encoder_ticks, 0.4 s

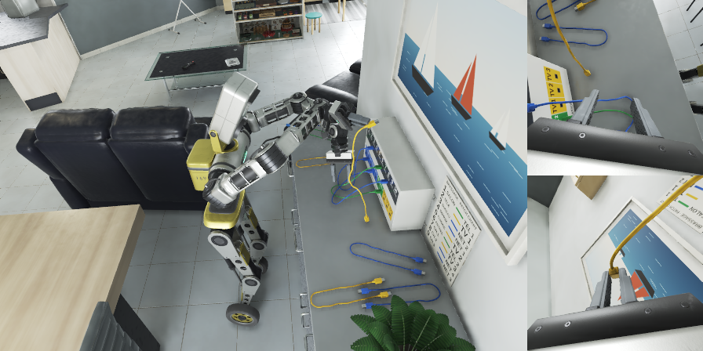R joints 132 6 -106 73 33 -102 28, 579 -121 1480, 75 -64 15, 45 33 -83, 15. L joints 104 25 -98 81 114 -63 123, 521 3 1111, 11 -46 -88, -92 28 -26, 55. Torso joints 473. Base. Camera 451 -1068 2114, -18 72 -67, 98 15 -10
3545,2118,841,2884,2419,884,2363,15,3229,2327,935,2974,3341,1326,3450,55,473,0,0,2048

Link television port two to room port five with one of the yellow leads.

3584,1967,773,2572,2385,959,2158,0,3127,2315,983,2925,3448,1410,3545,55,473,0,0,2048
